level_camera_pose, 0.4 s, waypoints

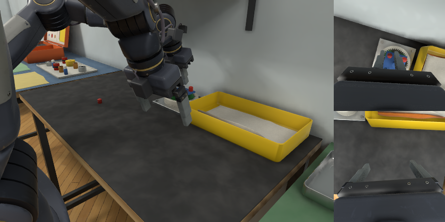R -6 223 489, 24 92 29, 77 0 -64, 110. L 49 245 809, 26 90 34, 80 0 -60, 26. Base. Camera 1144, 0 41 91, 100 1 0
R499556372524592529577500436110 L512561452526590534580500440026 B500500500

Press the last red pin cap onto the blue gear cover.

L512559452
